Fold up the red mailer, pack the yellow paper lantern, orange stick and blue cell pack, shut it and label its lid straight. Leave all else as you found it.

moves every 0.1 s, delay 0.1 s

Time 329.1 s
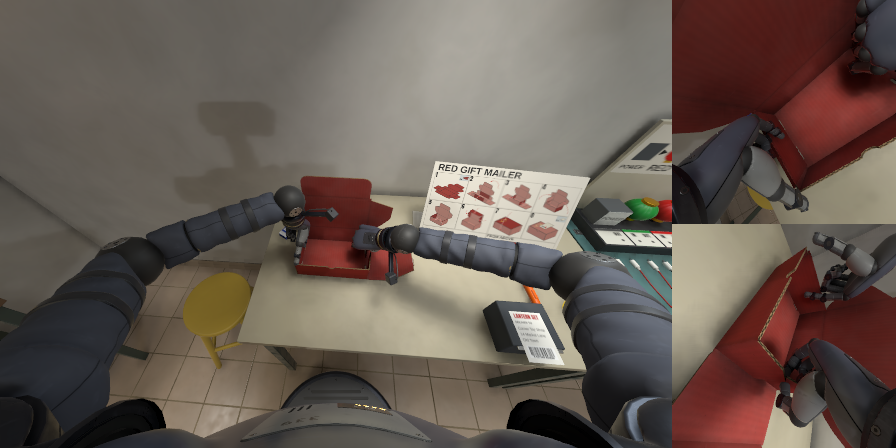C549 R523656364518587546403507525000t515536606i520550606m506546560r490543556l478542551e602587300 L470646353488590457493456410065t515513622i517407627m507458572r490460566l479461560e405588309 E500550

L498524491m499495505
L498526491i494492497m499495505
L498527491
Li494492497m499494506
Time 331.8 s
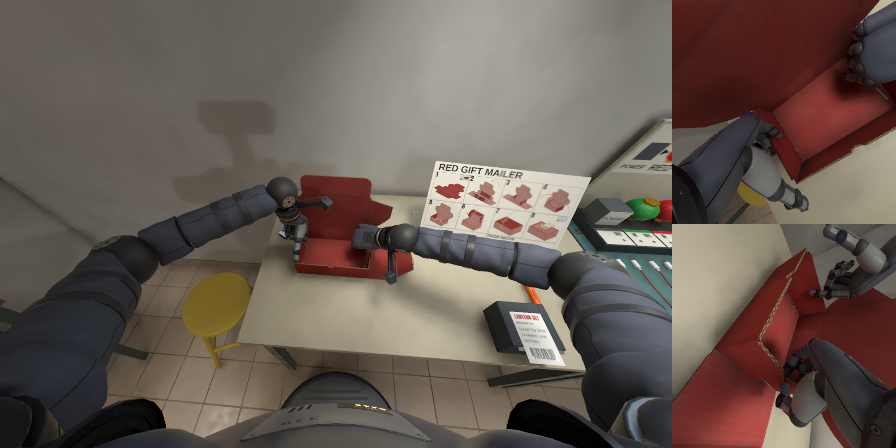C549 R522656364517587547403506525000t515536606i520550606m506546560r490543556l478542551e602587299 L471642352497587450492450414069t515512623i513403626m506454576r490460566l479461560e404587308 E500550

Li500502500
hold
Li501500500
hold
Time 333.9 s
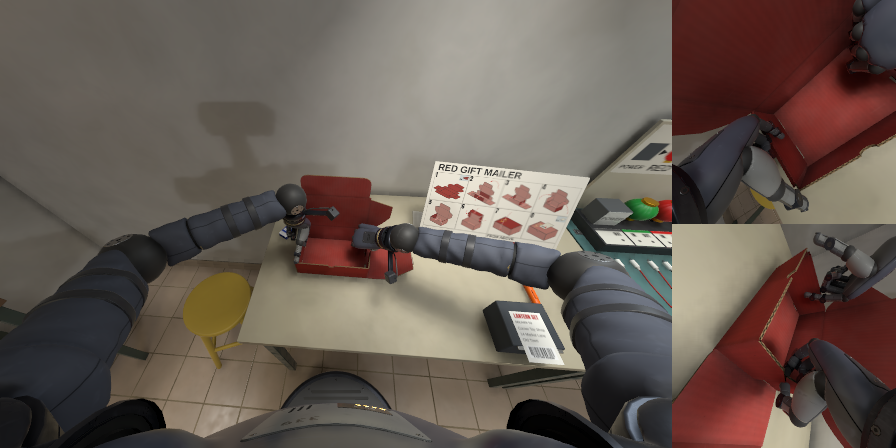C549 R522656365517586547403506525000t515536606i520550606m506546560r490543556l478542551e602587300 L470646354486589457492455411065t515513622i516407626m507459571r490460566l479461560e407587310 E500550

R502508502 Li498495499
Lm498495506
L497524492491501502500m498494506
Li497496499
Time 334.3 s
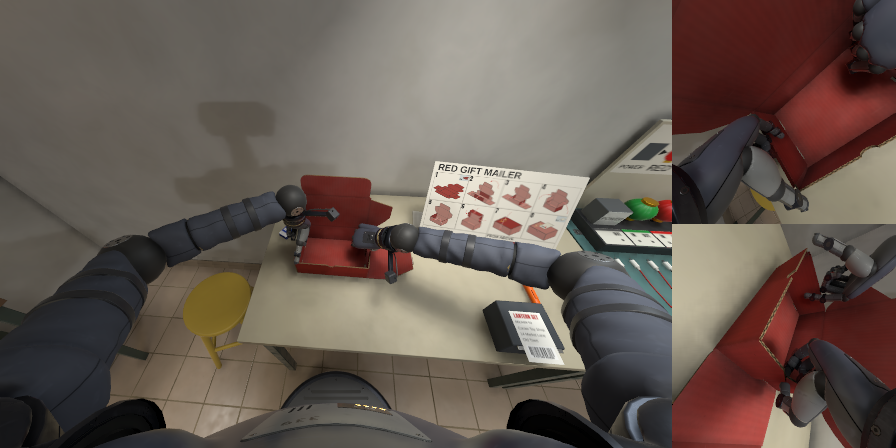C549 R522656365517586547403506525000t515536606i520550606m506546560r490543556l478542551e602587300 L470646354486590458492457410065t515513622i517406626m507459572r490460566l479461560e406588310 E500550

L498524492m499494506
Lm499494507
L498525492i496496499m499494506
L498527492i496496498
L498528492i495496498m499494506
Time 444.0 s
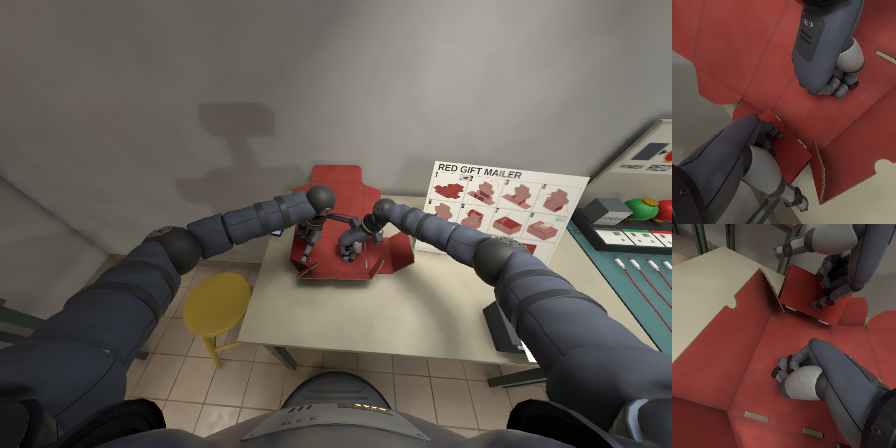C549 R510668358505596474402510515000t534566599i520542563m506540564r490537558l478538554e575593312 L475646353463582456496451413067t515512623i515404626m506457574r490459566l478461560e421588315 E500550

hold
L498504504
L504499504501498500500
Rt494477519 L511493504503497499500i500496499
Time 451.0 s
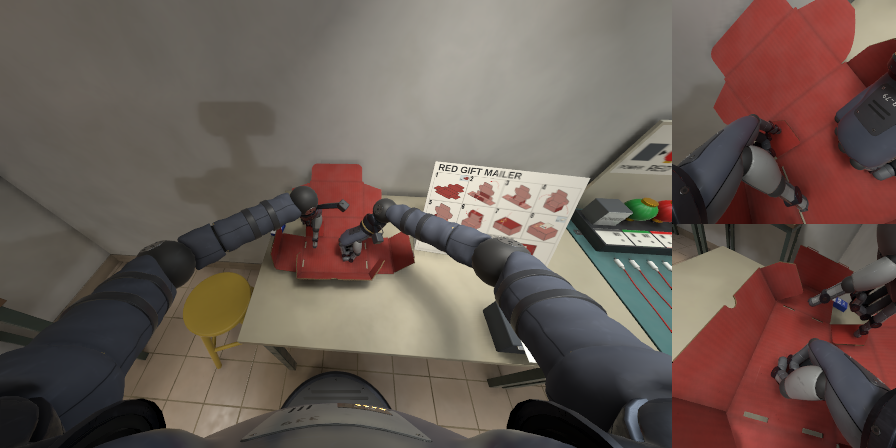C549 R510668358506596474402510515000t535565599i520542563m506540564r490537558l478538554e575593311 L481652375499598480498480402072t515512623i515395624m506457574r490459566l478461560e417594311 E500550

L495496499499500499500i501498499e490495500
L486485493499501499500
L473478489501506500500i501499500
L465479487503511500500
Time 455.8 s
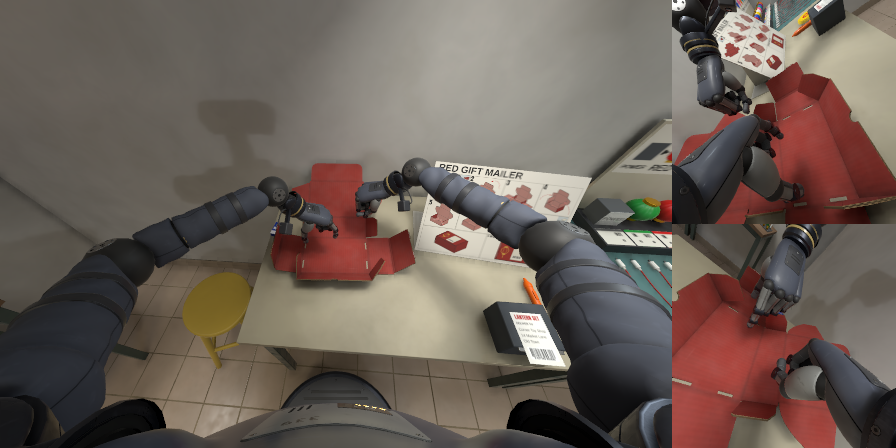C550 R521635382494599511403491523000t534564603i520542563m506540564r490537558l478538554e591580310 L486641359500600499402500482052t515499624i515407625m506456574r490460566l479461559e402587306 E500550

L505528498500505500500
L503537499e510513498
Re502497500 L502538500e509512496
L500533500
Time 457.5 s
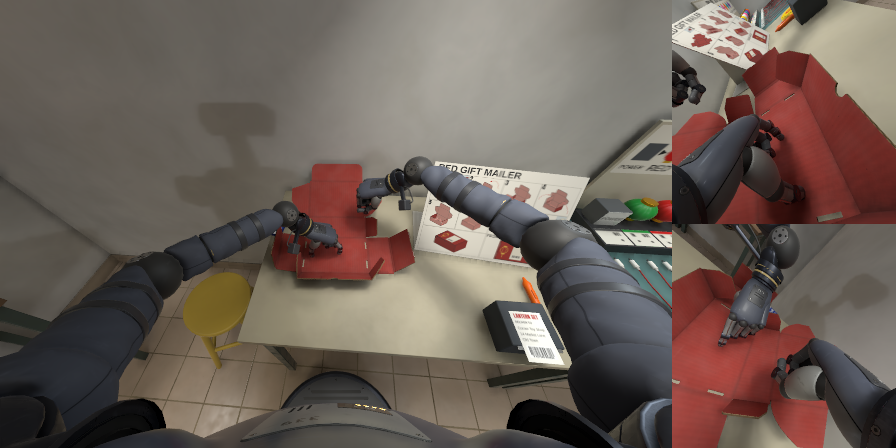C549 R521634385493599514403490523000t534564602i520542563m506540564r490537558l478538554e591580312 L489661361501600501401501488053t515502624i515410625m506456574r490460566l479461559e411596307 E500550

R501503504500500501500 Li498491499
Lt499491501
Lt499490501
Rt500498503i500496507 Li498491499
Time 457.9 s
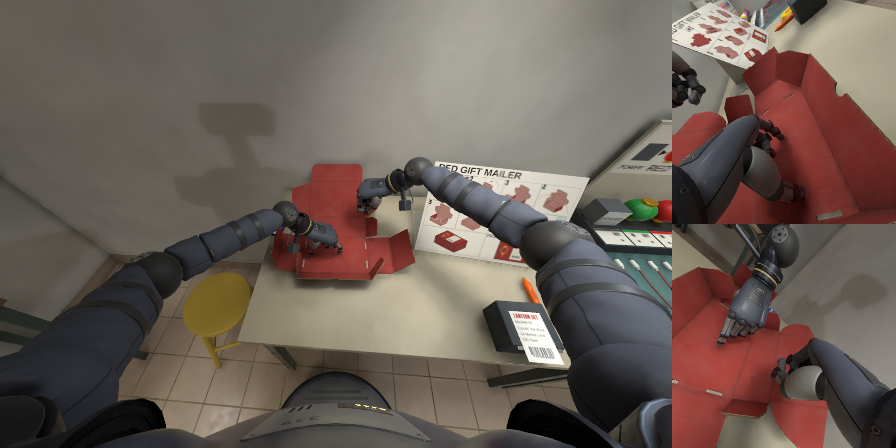C549 R521634386493599515403489523000t534564602i520542563m506540564r490537558l478538554e591580311 L489661361501600500401501489053t515500624i515409625m506456574r490460566l479461559e411596307 E500550

Rt498483514i500496532m500501502r500501501
Rt497455523i500518556m500501505r500501503l500500501 Lt498490501i498491499
Rt489440519i497558554m500503508l500501503 Li499497500
R500503504t485445508i498564531m501502507r500502505l501500503 Li501501500
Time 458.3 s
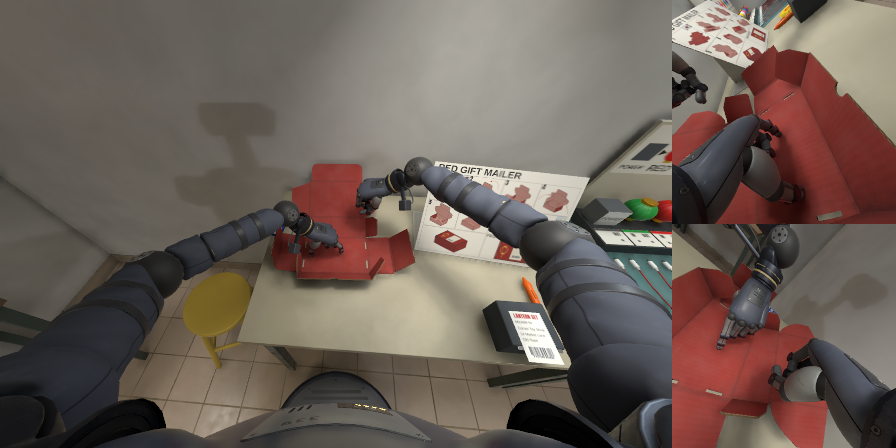C549 R521634386492599515403489523000t534547617i520537594m506541566r490538559l478538554e591580311 L489662361499600500401499488057t516501624i514402625m506456574r490460566l479461559e411596307 E500550

Rt487463499i495547504m501502505r500501504l501501504 Lt498488501i501502500
Rt490481496i497519496m500501503 Li501504500
Lt498487501i501505501
Rr500501501 Lt497486501i501506501
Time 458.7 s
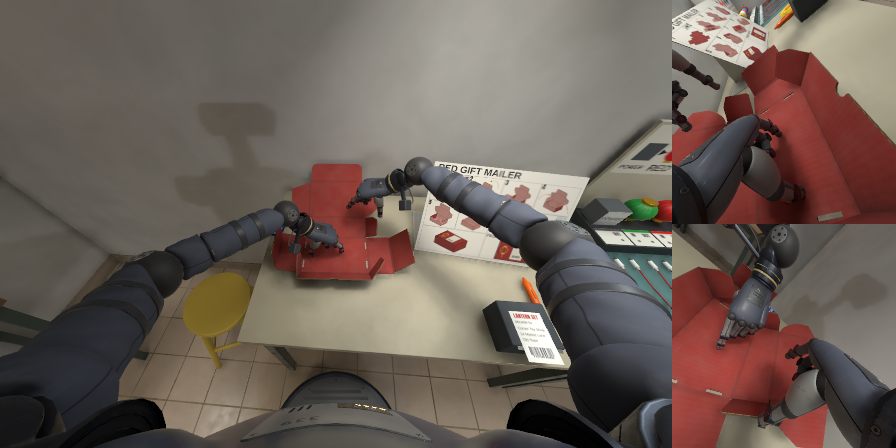C549 R521634386492599515403489523064t520493625i517602625m507543573r490539564l479538558e591580311 L489662361499600500401499488057t516501624i514402624m506456574r490460566l479461559e411596307 E500550

Rr500501501 L496522498i501507502
Rr500501501 Lt497485501i501508502
Lt497484501i501509502
Lt498490501
Lt499487501i501514502m500500498r500500498l500500499
Lt500480501i502521502m500500497r500500497l501500497
Lt500473500i502527500m500500497
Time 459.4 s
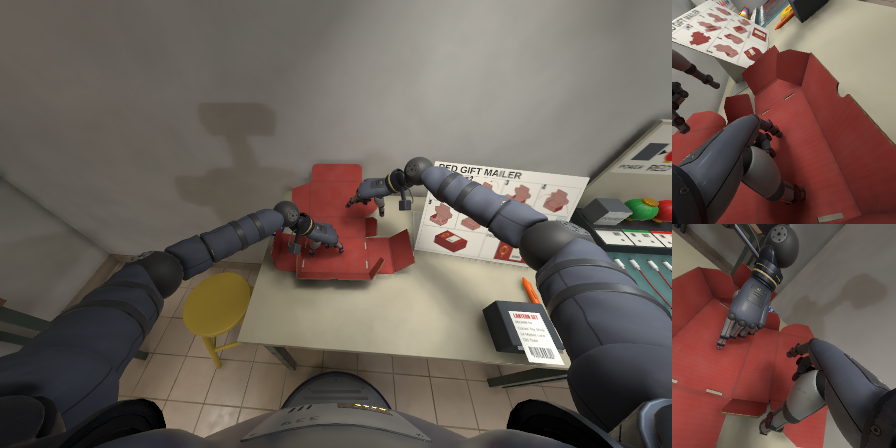C549 R521634386492599515403489523072t515488623i516606624m506543575r490540566l479539559e591580311 L489661361500600501401500488057t516502624i514404625m506456574r490460566l479461559e411596307 E500550

L495522498t500471500i502528500m500500497r500500497l501499497
Lt500469499i502529499m500500497r500500497l501499497
Lt500475499i502523499m500500497
Lt500486500i501511500m500500497r500500497l500500498
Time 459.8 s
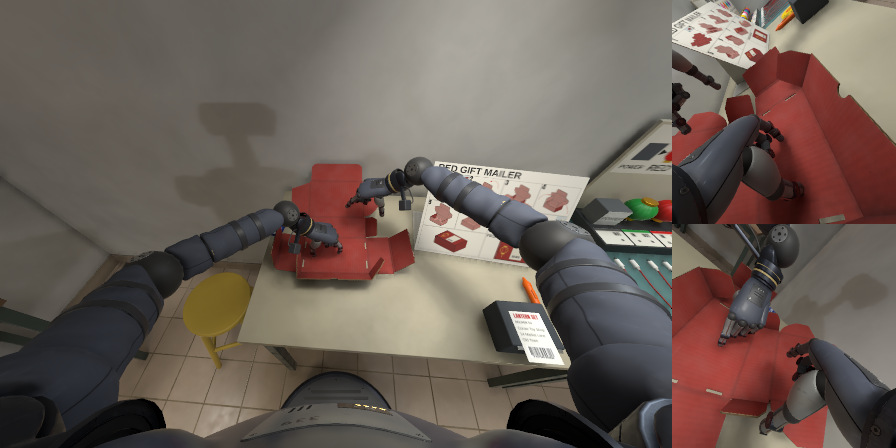C549 R521634386492599515403489523072t515488623i516606624m506543575r490540566l479539559e591580311 L490661361501600501401501488045t515495625i514414626m506456570r490460562l479460555e411596307 E500550

R500505503t500508502i500492502 Lt500494500i501502500m500500497l500500498
R505517501t500510502i500489502 Lt501500501i501497501m500500497r500499497l500500498
R510531498 Lt500502501i500495501m500500497l500499498
R507536499t499505500i499494500 Lt500505500i500493500m500499499l500499499
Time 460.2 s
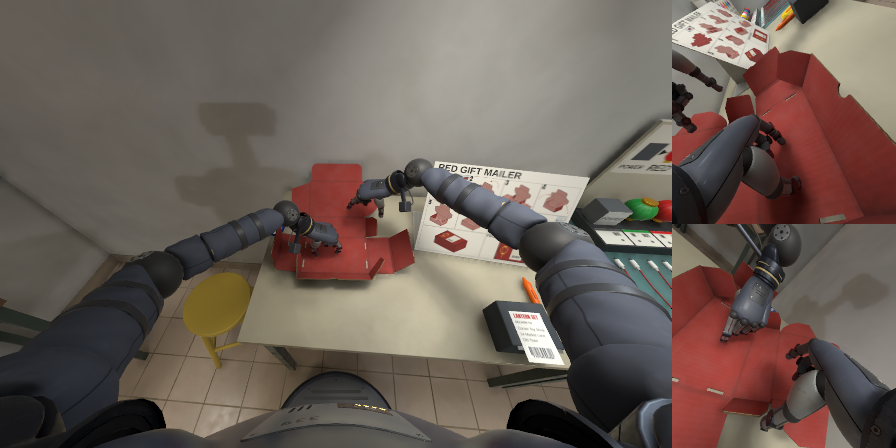C549 R522637385492599515403489523063t516494624i516599625m506543575r490540566l479539559e591581310 L490661361501600501401501488036t515489624i515420625m506456566r490460559l479460553e411596307 E500550

R500532501t499503500 Lt500506500i500492500m500500501r500499501l500499501
R487516501499498500500t500503500 Lt500507500i500491500m500500503r500500502l500500503
R477499499500497499500t500503500i500496500m500500499 Li500490500m500500504r500500503
R472493501500497499500t501512501i501487501m500500497r500500498l500501498e489493509 Lt500507500m500500504r500501503l501501503
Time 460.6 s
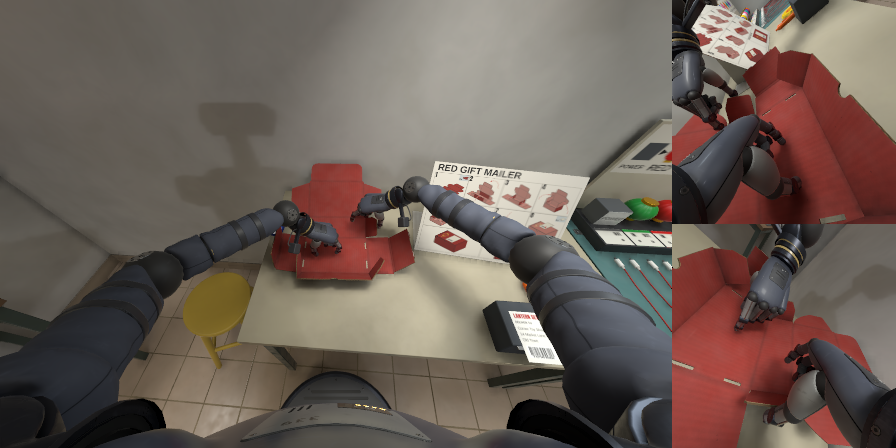C549 R522648383492599514403489522054t515499625i515593625m506543575r490540566l479539559e588587309 L490661361501600501401501488036t515489624i515420625m506456566r490459559l478459553e411596307 E500550

R473498503499497500500t501521500i502479500r500500497l501500497e484495510 Lt500508500m500500503r500500503
R475504507499497500500t500499500i500504500m500500501r500500501l500500501 Li500490500m500500503l501501502
R477508510500498500500t499492498l500500502 Li500489500r500500502
R480512511500499500500t499486498r500500502l500500502 Lm500500502l500500502
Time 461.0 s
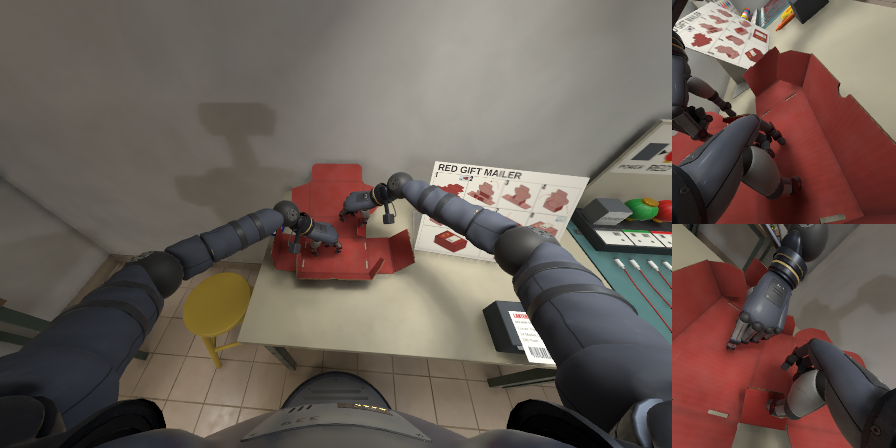C549 R510646384492599514402490517033t516513625i516578626m506543572r490540564l479539558e581586313 L490661361501600501401501488036t515489624i515420625m506456570r490459562l479460556e411596307 E500550

R484516512t499491498 Lr500501502
R487518512 Ll500500501
R491518512t499497500
R495514510 Lm500500501
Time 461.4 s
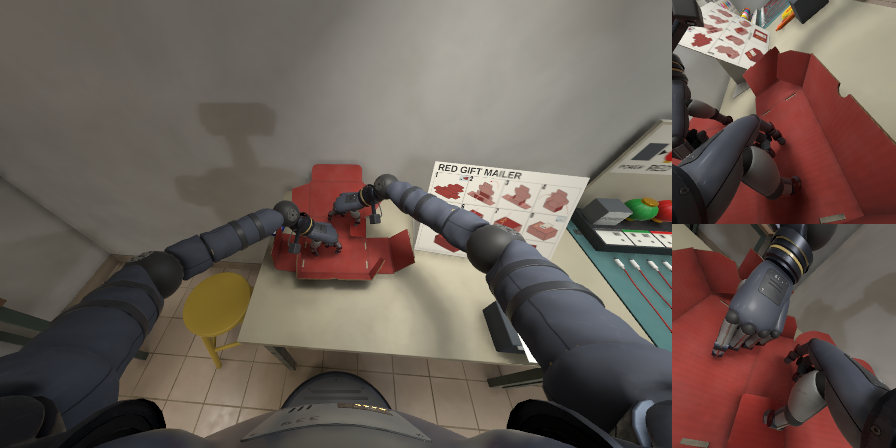C549 R503652387492599514402490516055t515498623i515592626m506543574r490540566l479539560e570588315 L490661361501600501401501488036t515489624i515420625m506456572r490460564l479460558e411596307 E500550

R498509506t500504500i500498499
R505498500t500512495i500491489
R511488494t500516489i501489485
R519485491t501515484i501489484
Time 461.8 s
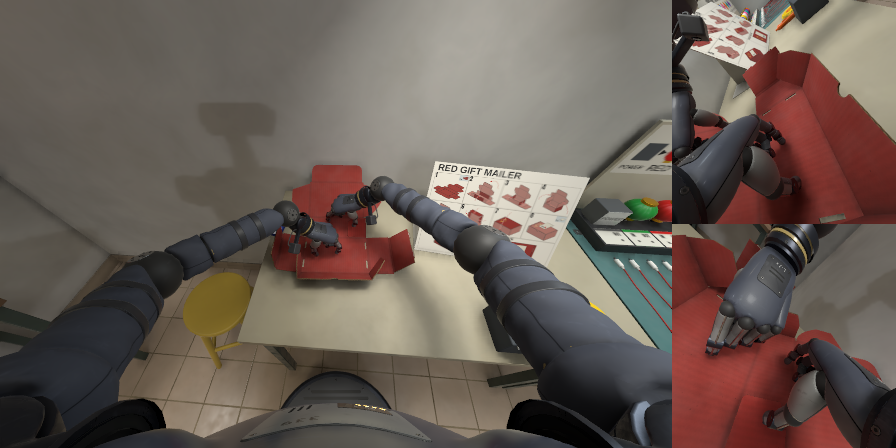C549 R502653389492599514402490517050t515500623i515588623m506543574r490540566l479539560e567589316 L490661361501600501401501488036t515489624i515419625m506456573r490460565l479461558e411596307 E500550

R524488491t501513487i501491491
R526490494499501501500t501513493i501490497e532492492
R526490497499502500500t501510497i501494499
R522491502501498496500t500504499i501495500
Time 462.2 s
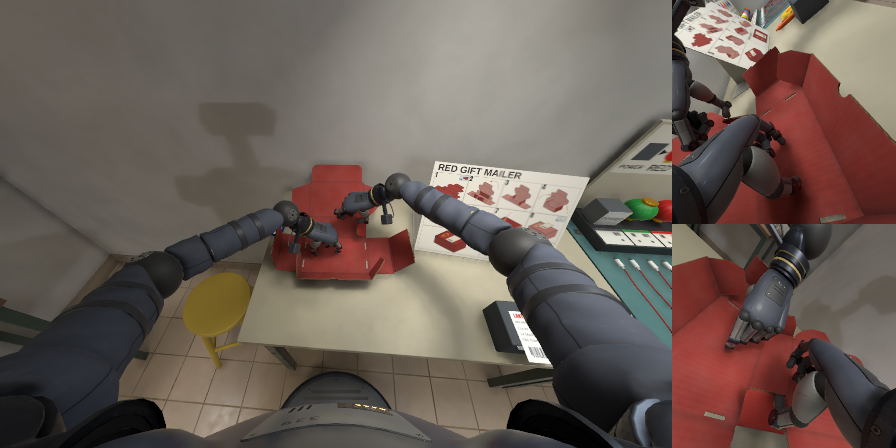C549 R512647384492599514402489517025t517519607i516573608m506543574r490540566l479539560e582586312 L490661361501600501401501488036t515489624i515420625m506456573r490460565l479461558e411596307 E500550

R517493506502493493500i500497500
R514494508502491491500
R514495508503491491500t500501500
R511499507502494494500t500501500i500498499
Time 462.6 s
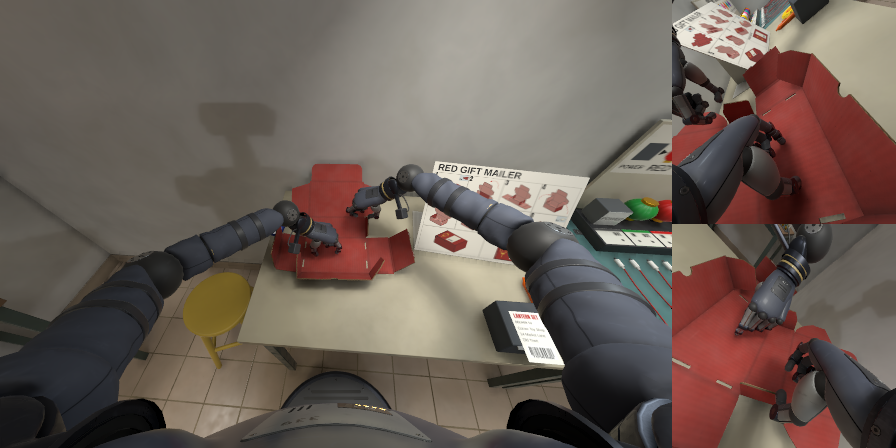C549 R521642384500598517400498510018t517523606i517568608m506543574r490540566l479539560e587581312 L490661361501600501401501488036t515489624i515419625m506456573r490460565l479461558e411596307 E500550

R508504506t500506499i501493498m500500498r500500498l500500498
R504506505t500501500i500498499m501500500r500501500l501500500
Rt501506499i501495499m500500498r500500499l500500499
Rt501499501i500503501m500500501r500500501l500500501
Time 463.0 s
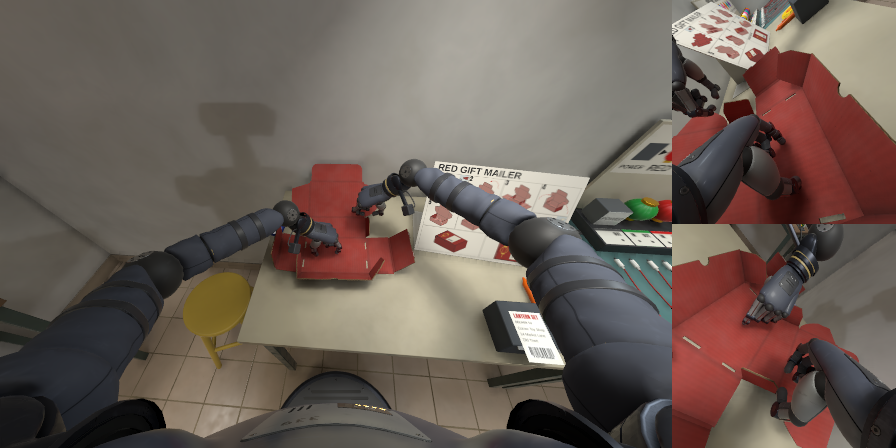C549 R525641386504598520400503504012t517527606i518564607m506543573r490540565l479539559e587580313 L490661361501600501401501488036t515489624i515420625m506456573r490460565l479461558e411596307 E500550

Rr500500501
Rt500498501i499504501
hold
hold
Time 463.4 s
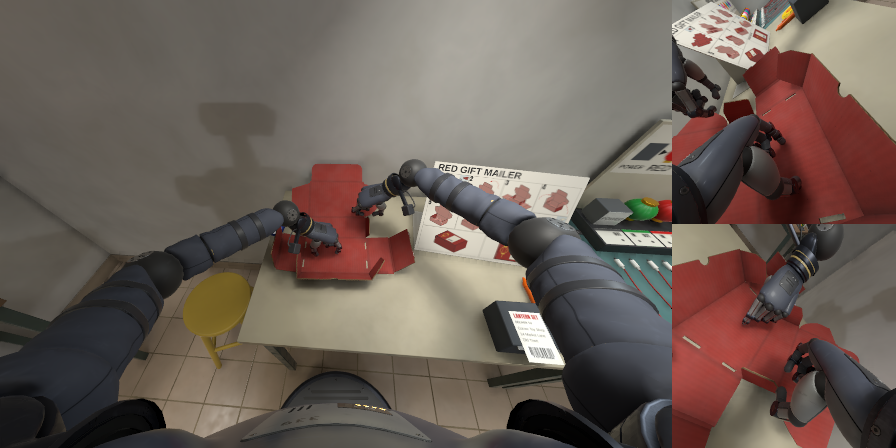C549 R525642386504598519400503504014t517526607i517567608m506543574r490540566l478539560e587580313 L490661361501600501401501488036t515489624i515419625m506456573r490460565l479461558e411596307 E500550

R499503502
hold
hold
hold
R501513505500499501500t500501500i500499500
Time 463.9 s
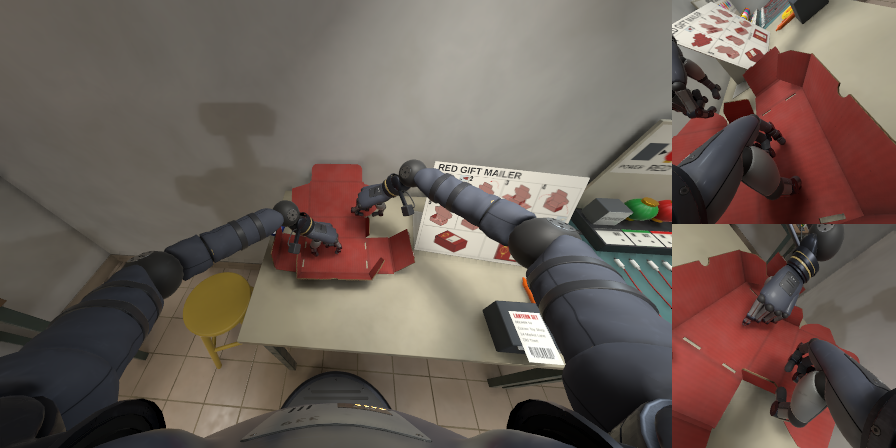C549 R524642385504598519400503504014t517527607i517568608m506543574r490540566l478539560e587580313 L490661361501600501401501488036t515489624i515419625m506456573r490460565l479461558e411596307 E500550

R502523507
R501526507500499502500t500504499i500497499r500500499l501500499
R501524507500499502500t500500499i500499500r500500501l501500500
R501516505t500503499i501496499m500500499r500500499l500500499
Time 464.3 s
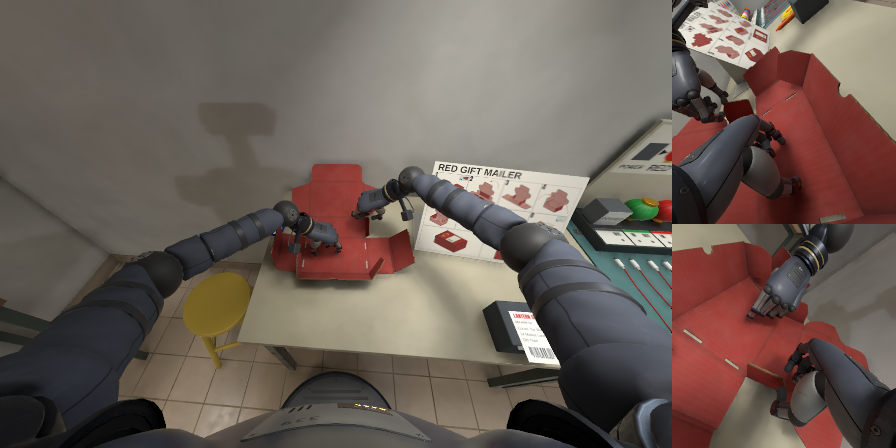C549 R525649386502598520400501503012t517528607i517566608m506543574r490540566l479539559e584584313 L490661361501600501401501488036t515489624i515419625m506456573r490460565l479461558e411596307 E500550

Rt500506498i501494498m500500497r500500497l500500498
Rt500500501i500500501m500500501r499500500l500500501
Rt500501501i500498501r500500501l500500501
Rt500501501i500497501
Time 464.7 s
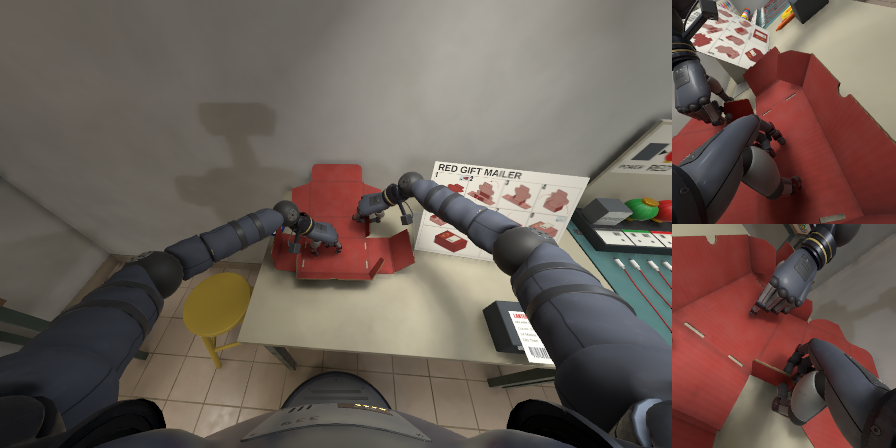C549 R525652387501598520400500503007t517531606i518563607m506543573r490540565l479539559e582586312 L490661361501600501401501488036t515489624i515419625m506456573r490460565l479461558e411596307 E500550

Rt500503500
Rt500504500i500495500
Rt500504500i500495500
Ri501495500
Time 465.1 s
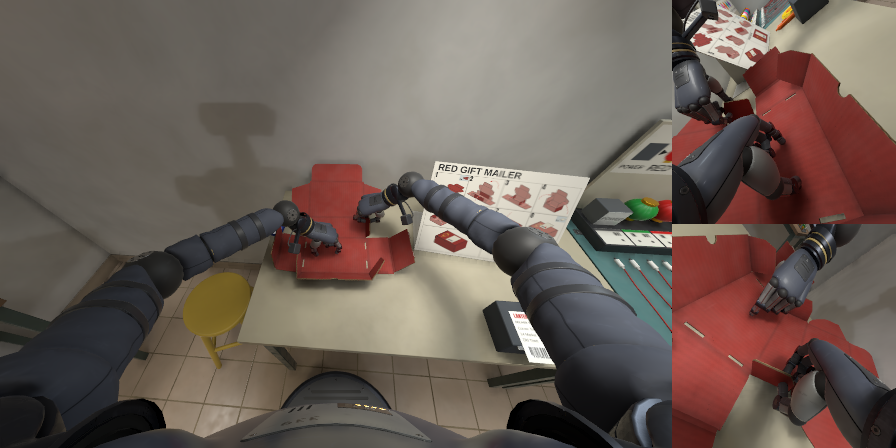C549 R525652387501598520400500503002t517534606i518558608m506543575r490540566l478539560e582586312 L490661361501600501401501488036t515489624i515419625m506456573r490460565l479461558e411596307 E500550

Ri501495500
Rt500498500i501495500
Rt500500499i500498499m500500499
Rt501508495i501492494m500500497r500500498l501500498
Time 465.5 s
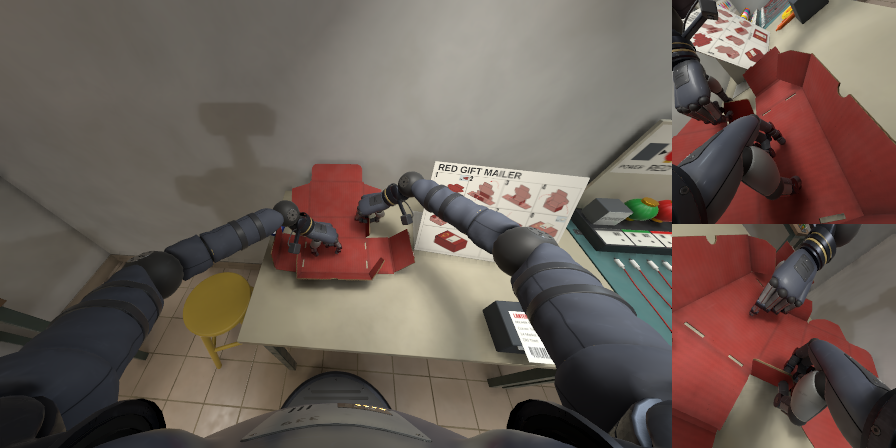C549 R525652387501598520400500503000t517535606i519553608m506543575r490540566l478539560e582586312 L490661361501600501401501488036t515489624i515419625m506456573r490460565l479461558e411596307 E500550

Rt502518490i503486489r500500497
Rt503521487i504482487m500500497l501500497
R500502502500501499500t503519488m500500497r500500497
R498500494504505495500t503519488m500500497r500500497l501500497
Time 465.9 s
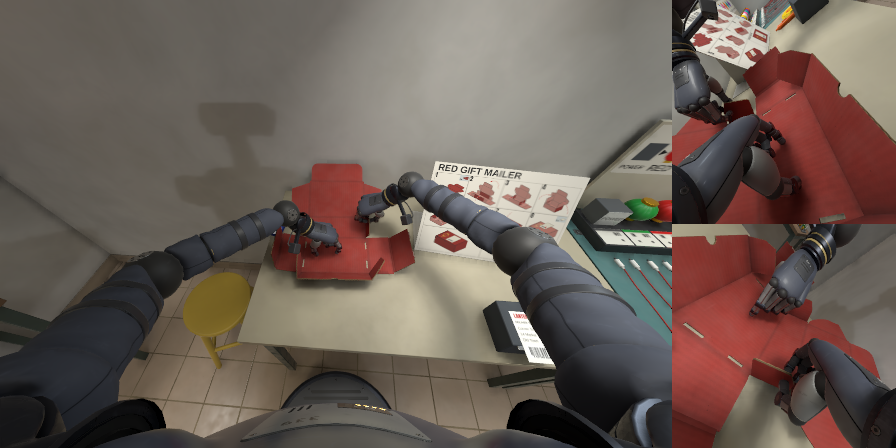C549 R525652387501598520400500503000t518538605i519552607m506543571r490540563l479539557e582586312 L490661361501600501401501488036t515489624i515419625m506456573r490460565l479461558e411596307 E500550

R497499484508510492500i504481486m500500497e531488491
R496502476510512494500m500500497r500500497l500501498
R497507472511513498500i504481485m500500497l500500498
R497513471511511503500
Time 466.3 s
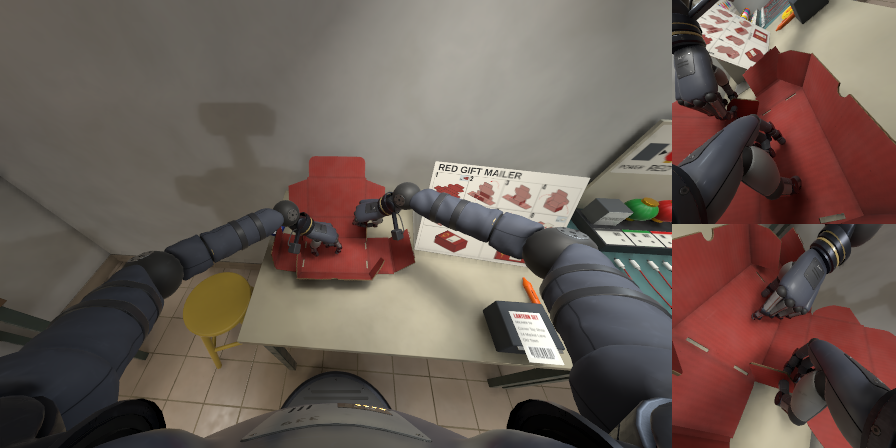C549 R524650379513594532402507518000t517538606i519552608m506543567r490540560l479540554e593582309 L490661361501600501401501488036t515489624i515419625m506456573r490460565l479461558e411596307 E500550

R498517473511508507500m500500497r500501498l500501498
R499514483506504505500
hold
Rm500501498r499501499l500501499
